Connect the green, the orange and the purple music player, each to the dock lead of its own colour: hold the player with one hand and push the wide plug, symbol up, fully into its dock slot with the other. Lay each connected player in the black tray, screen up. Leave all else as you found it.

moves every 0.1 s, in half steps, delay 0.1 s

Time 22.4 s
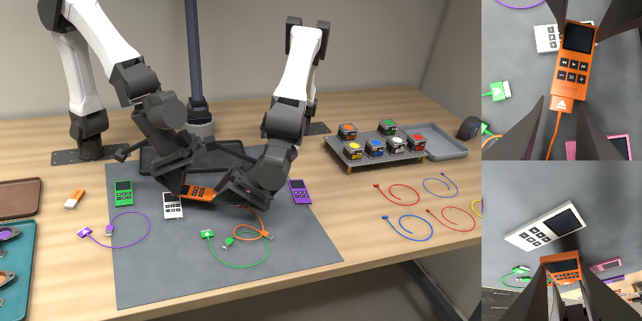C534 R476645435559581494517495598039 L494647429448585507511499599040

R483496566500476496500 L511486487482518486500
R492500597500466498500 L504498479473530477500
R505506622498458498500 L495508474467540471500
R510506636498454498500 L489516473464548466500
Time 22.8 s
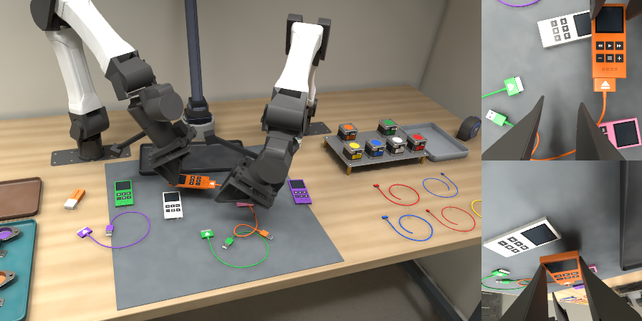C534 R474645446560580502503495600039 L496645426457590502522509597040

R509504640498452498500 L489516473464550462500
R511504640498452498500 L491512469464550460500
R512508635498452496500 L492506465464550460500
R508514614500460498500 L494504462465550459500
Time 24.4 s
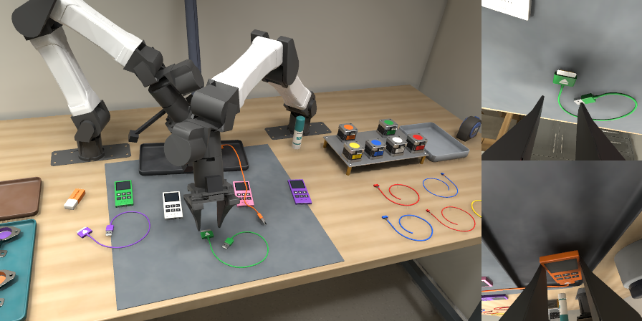C534 R477648484554580527460496592039 L491650406512588455595503531040

hold
hold
hold
hold
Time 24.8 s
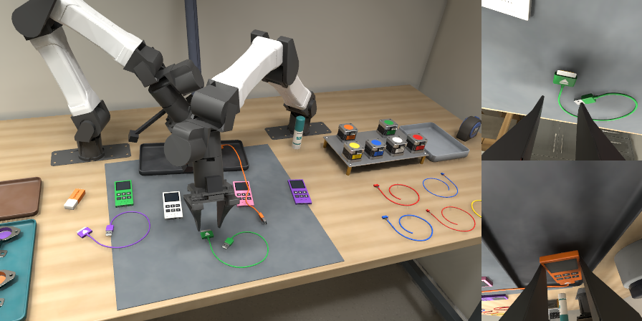C534 R477648484554580527460496592039 L491650406512588455595503531040

hold
hold
hold
hold
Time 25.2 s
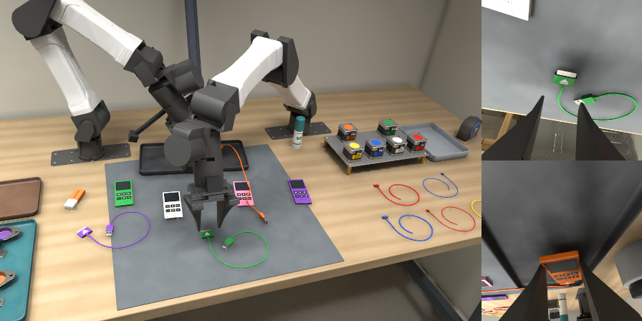C534 R477648484554580527460496592039 L491650406512588455595503531040

hold
hold
hold
R505506506 L495508509500500500500
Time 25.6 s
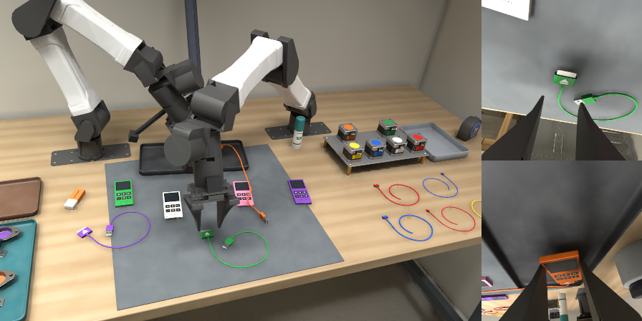C534 R477648484554580527460496592039 L491650406512588455595503531040

R507510507 L493514513500498500500
R509520507502498498500 L495520513
R506524503 L497522508
R504524504 L500524502
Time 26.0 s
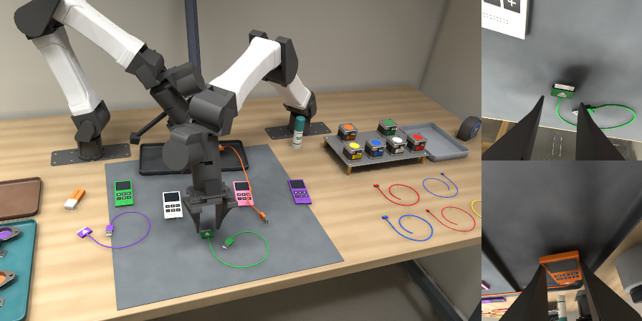C534 R478650484554580527460496591039 L491654408512589456595503532040

R502520504 L500524500500500500500
L498514500
hold
hold
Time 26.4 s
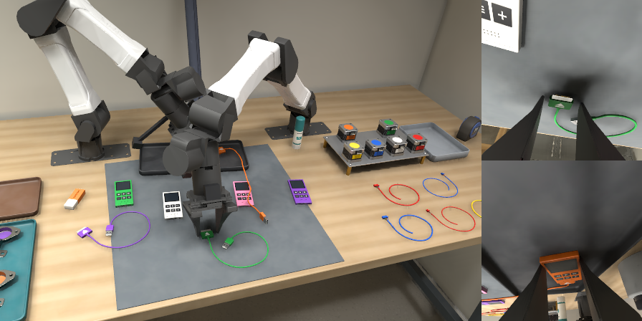C534 R479652484556579527459497591039 L491657409512589456595503532040

R494510503500498504512 L498510500500500500478
hold
hold
R494508501
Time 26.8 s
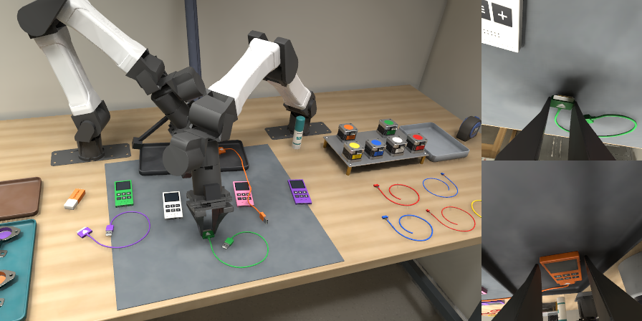C534 R479653484555579527459497591051 L491657409513589456595503532025

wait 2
R494496505500498502500 L498498498500496500490
R496484502500500500500 L502484500498490500500
R498472498500502500500 L519464506498478500500
R501462490500506500500 L540452518498464500500
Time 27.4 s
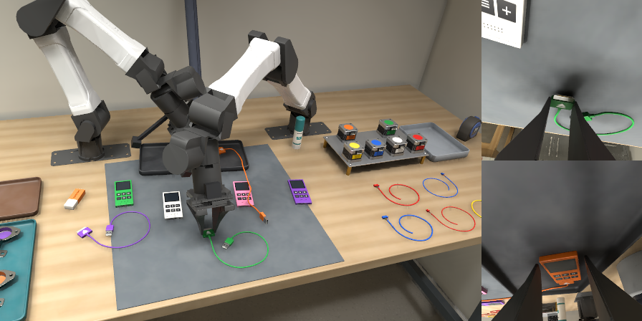C534 R478652484555579527459497591051 L491655409514589456593503536025

R496462462502518500500 L566446533500448502500
R488470429504536502500 L591448543498436502500
R478480392505554506500 L607466545498430500500
R475488376505562510505 L610484549500428500500
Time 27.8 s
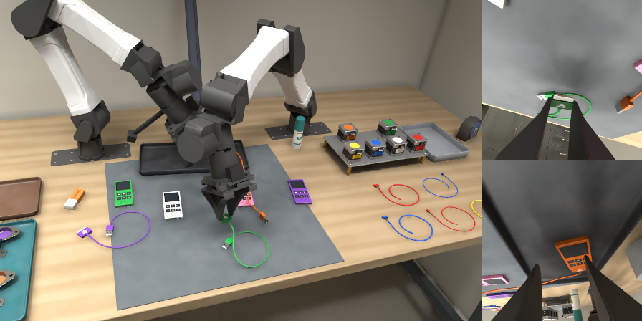C534 R477647477557579521472495596051 L503648414526589463578503562025

R470492372507568509500 L610498551500428500500
R467494383507570507500 L610506555502428500500
R459498402507572507500 L608518553500430500500
R455498420505572508500 L601530545500432500500
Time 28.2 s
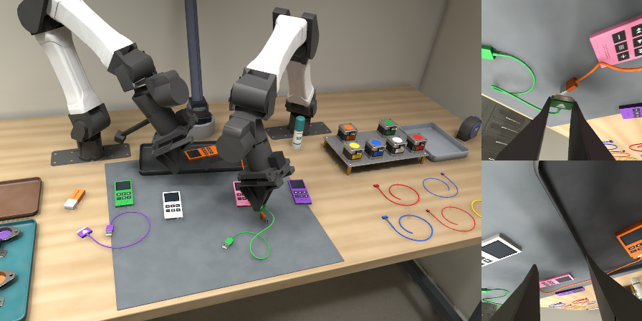C534 R471645456557582501512491599056 L522648423539589478546503589025

R454496428505574506500 L574544538500444500500
R454494430505574506500 L547550525502458500500
R451498435505574508500 L524542516502474502500
R448500445507572507500 L511530507500484502500
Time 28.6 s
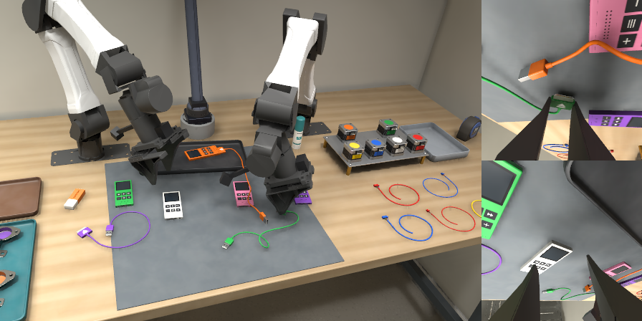C534 R463645443549585480553489584056 L533656428544589491516502599025

R442506462507572507500
R435510479505572508500 L504514504502496500515
R431512491505572508500
R430514499505570508500 L502510504
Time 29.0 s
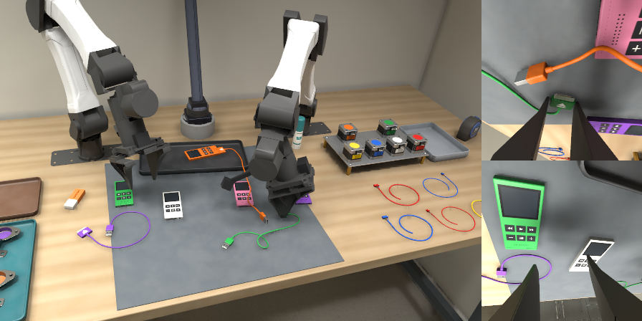C534 R453646437533588465583490555056 L534657428543590492512504599039

R440514502505558506500 L505500508505498506500
R456512503503544506500 L505490506503498512500
R472508501502526504500 L505482506505500526500
L503476508506502540500
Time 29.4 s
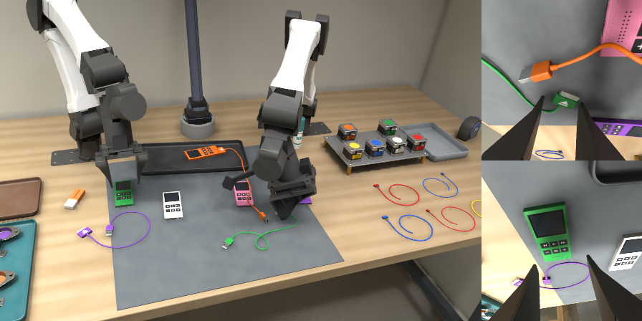C534 R444649438518590459597492525056 L534657428540592493511503599040

L503478506506502552500
R496502500 L500484502506502560500
L500496502507500564500
L498500504509500563500
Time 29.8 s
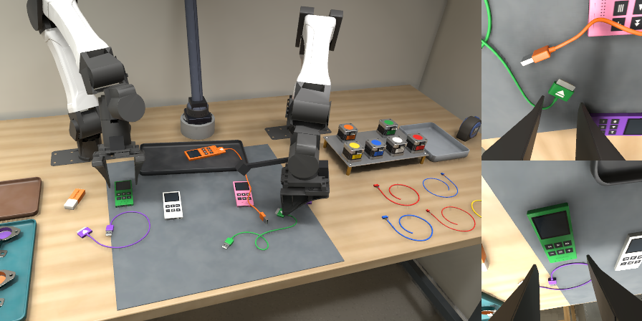C534 R443649438517590459597492523056 L535654429510599498511501599040

L500500502509500563500
L500498498509502563500
L500498496507500564500
L500496496506500560500
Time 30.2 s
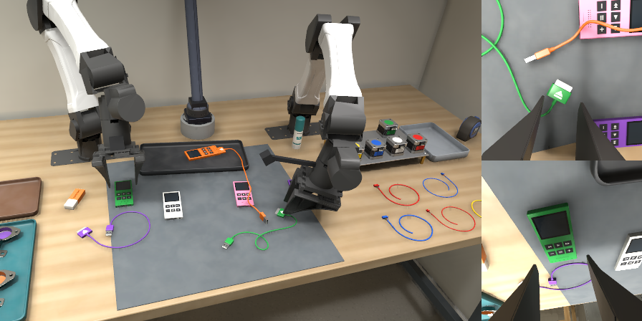C534 R443649438517590459597492522056 L534654429473596504511500599040

L502494496505500548500
L502496496504500534500
L502498496500500520500
hold
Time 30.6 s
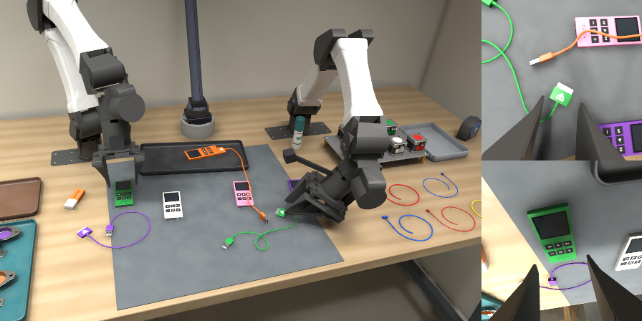C534 R443649438517590459597492522056 L534653429448585506511500599040

hold
R494514501
R494528503500504502500
R492536503
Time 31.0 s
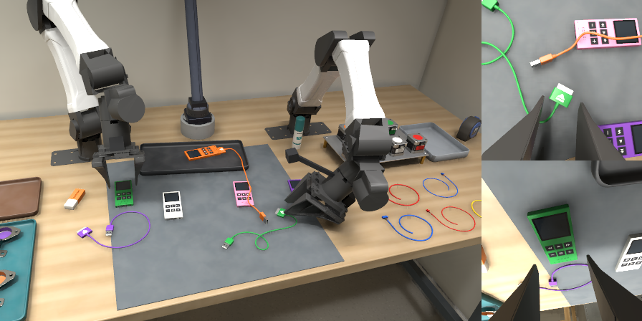C534 R443650438516590459597492522056 L534653429447584506511500599040

R494536501
R496530498
R498524498
R498516498
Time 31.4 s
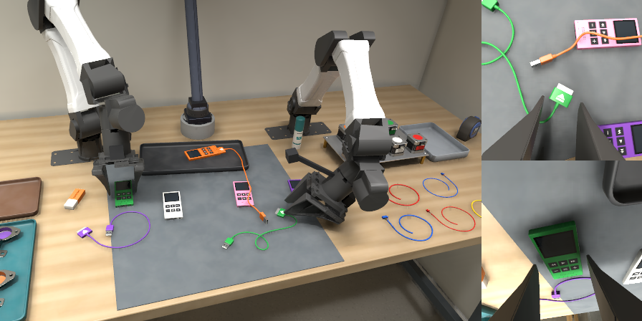C534 R442655438516590459597493521056 L534653429447584506511500599040

hold
R498506498500500502476
hold
hold
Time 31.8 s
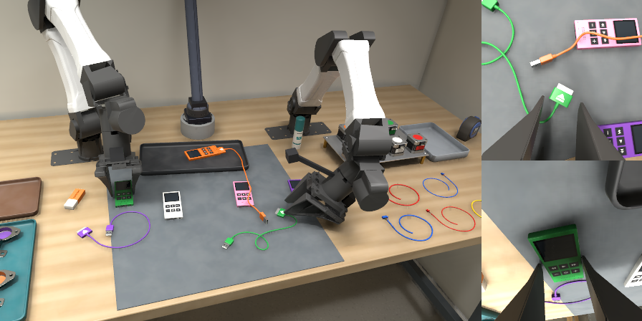C534 R442656438516590459597493521039 L534653429447584506511500599040

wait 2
R498506500500500502491
hold
R496506498
hold
R498504500
R502494498500502500500
R506484497500504500500
R520478496500512500500
R530478495500522500500
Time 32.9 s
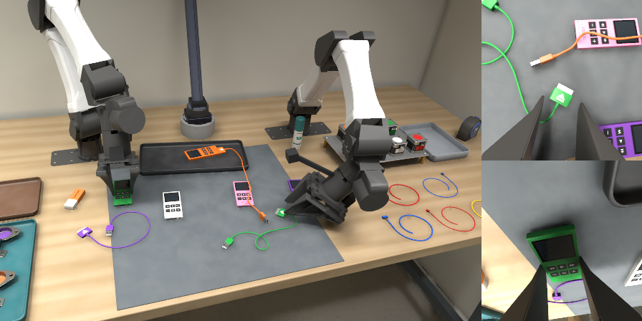C534 R443655438515590460598493520039 L534653429447584506511500599040

R532494497502524498500
R524512499502520500500
R514522502502514500500
R510518499
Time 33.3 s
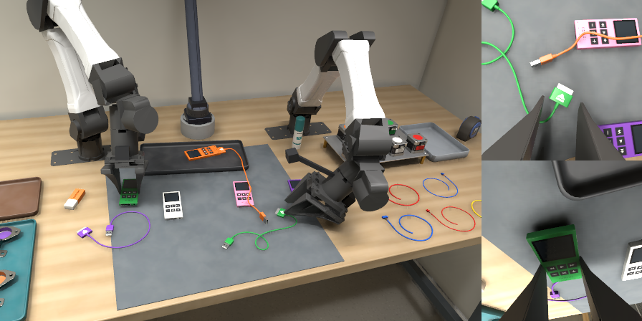C534 R447655438510591460599493507039 L534653429447584506511500599040

hold
R500506500498500500517
hold
hold
